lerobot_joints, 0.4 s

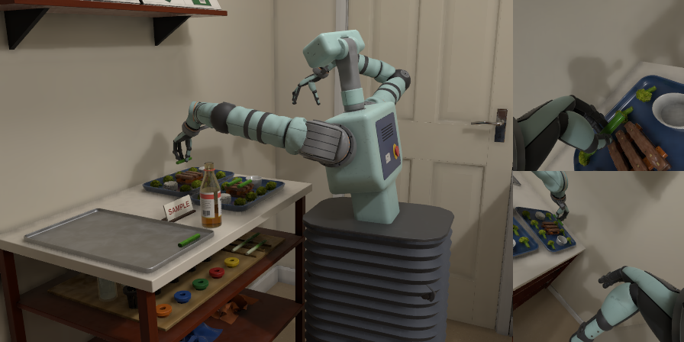R joints 98 124 -48 132 -99 94 -169, 354 -342 277, 0 0 -100, 100 0 0, 81, tips 13 -10 103, 18 89 104, 3 90 105. L joints 110 25 -90 50 99 -69 70, 701 1 96, 0 0 -100, -100 8 0, 9, tips 13 -27 105, 20 -48 105, 6 -48 106. Torso joints 195. Base. Camera -373 1492 508, 45 -86 -25, -89 -46 -2
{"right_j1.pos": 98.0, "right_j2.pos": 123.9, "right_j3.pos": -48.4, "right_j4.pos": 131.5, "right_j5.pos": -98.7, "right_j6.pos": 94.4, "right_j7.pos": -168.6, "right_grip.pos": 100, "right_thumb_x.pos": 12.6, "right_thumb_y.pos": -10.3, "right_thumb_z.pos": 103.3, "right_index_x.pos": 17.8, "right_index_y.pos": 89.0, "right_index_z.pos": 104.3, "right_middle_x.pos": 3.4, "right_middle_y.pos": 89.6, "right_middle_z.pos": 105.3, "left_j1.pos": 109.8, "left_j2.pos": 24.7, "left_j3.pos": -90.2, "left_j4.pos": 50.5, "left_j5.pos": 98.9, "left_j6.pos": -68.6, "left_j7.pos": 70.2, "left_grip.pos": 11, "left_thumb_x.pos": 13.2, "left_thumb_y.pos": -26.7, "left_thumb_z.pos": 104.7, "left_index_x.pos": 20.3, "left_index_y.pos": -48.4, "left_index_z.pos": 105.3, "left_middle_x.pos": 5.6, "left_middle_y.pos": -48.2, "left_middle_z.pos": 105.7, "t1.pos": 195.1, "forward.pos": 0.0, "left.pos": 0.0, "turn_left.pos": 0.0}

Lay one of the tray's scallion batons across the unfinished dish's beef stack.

{"right_j1.pos": 98.0, "right_j2.pos": 123.9, "right_j3.pos": -48.3, "right_j4.pos": 131.5, "right_j5.pos": -98.7, "right_j6.pos": 94.4, "right_j7.pos": -168.6, "right_grip.pos": 100, "right_thumb_x.pos": 12.6, "right_thumb_y.pos": -10.3, "right_thumb_z.pos": 103.3, "right_index_x.pos": 17.8, "right_index_y.pos": 89.0, "right_index_z.pos": 104.3, "right_middle_x.pos": 3.4, "right_middle_y.pos": 89.6, "right_middle_z.pos": 105.3, "left_j1.pos": 107.4, "left_j2.pos": 24.2, "left_j3.pos": -91.0, "left_j4.pos": 51.8, "left_j5.pos": 95.8, "left_j6.pos": -66.0, "left_j7.pos": 71.5, "left_grip.pos": 0, "left_thumb_x.pos": 13.0, "left_thumb_y.pos": -32.2, "left_thumb_z.pos": 102.8, "left_index_x.pos": 20.0, "left_index_y.pos": -45.9, "left_index_z.pos": 104.6, "left_middle_x.pos": 5.3, "left_middle_y.pos": -44.9, "left_middle_z.pos": 104.4, "t1.pos": 195.1, "forward.pos": 0.0, "left.pos": 0.0, "turn_left.pos": 0.0}
